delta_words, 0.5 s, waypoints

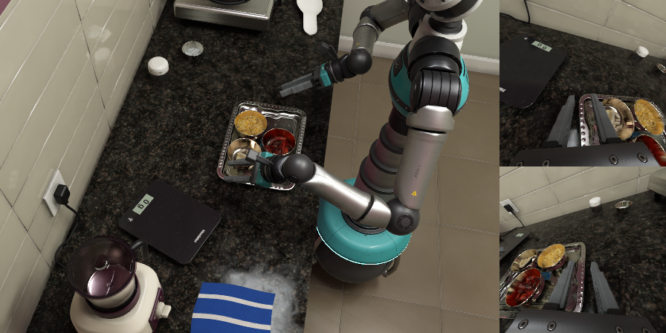R 154 1149 1083, -87 50 -4, 17 36 92, 31. L 0 1146 786, -68 63 38, 17 -36 92, 31. Camera 2081, 4 82 57, 100 -4 0

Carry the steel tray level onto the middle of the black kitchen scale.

R right 31 down 36 near 19 cw 1 L right 2 down 41 away 13
